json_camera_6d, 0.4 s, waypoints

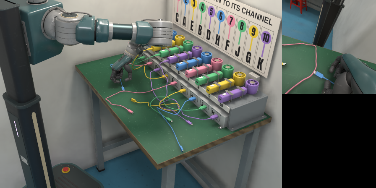R -91 -54 1662, 11 92 38, -97 18 -16, 11, tips 17 29 107, 17 66 108, 7 44 74, -10 40 66, -21 39 59. Base. Camera 892, 0 -83 -55
{"arm": {"position": [-0.091, -0.054, 1.662], "rotation": [0.217, 0.354, -0.910, -0.970, 0.180, -0.161], "gripper": 0.011, "thumb": [0.017, 0.029, 0.107], "index": [0.017, 0.066, 0.108], "middle": [0.007, 0.044, 0.074], "ring": [-0.010, 0.040, 0.066], "little": [-0.021, 0.039, 0.059]}, "base": [0.000, 0.000, 0.000]}

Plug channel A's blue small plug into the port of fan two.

{"arm": {"position": [-0.090, -0.025, 1.674], "rotation": [0.193, 0.359, -0.913, -0.978, 0.143, -0.150], "gripper": 0.011, "thumb": [0.017, 0.028, 0.107], "index": [0.017, 0.067, 0.108], "middle": [0.007, 0.044, 0.074], "ring": [-0.010, 0.040, 0.066], "little": [-0.021, 0.039, 0.059]}, "base": [0.000, 0.000, 0.000]}
